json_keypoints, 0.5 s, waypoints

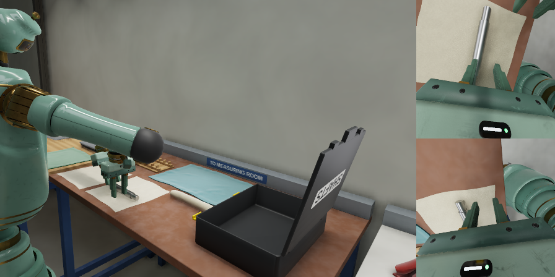R 323 -222 61, -1 0 -100, -100 -1 1, 32. L 377 -95 54, 0 -40 -92, -100 0 0, 37. Base. Camera -206 -1066 509, 75 62 -24, 65 -76 4
{"right": {"points": [324.6, -221.7, 180.8, 349.0, -222.0, 60.5, 297.4, -222.2, 61.1]}, "left": {"points": [376.4, -47.1, 163.4, 348.4, -95.5, 53.5, 405.0, -95.3, 53.6]}, "base": [0.0, 0.0, 0.000]}

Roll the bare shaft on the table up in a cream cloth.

{"right": {"points": [323.7, -214.9, 142.5, 348.4, -214.3, 22.2, 296.7, -214.1, 22.7]}, "left": {"points": [337.0, -46.0, 162.5, 311.9, -46.9, 42.5, 362.5, -46.9, 42.5]}, "base": [0.0, 0.1, 0.000]}
